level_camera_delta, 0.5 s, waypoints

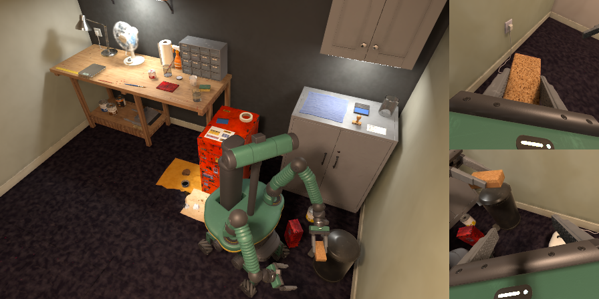R 364 1618 641, 80 57 19, 23 0 -97, 110. L 571 1624 798, -4 57 -82, -100 -1 4, 57. Base. Camera 2227, 0 70 72, 100 0 0

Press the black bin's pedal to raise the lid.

R500621501500500500500 L500621500500500500491
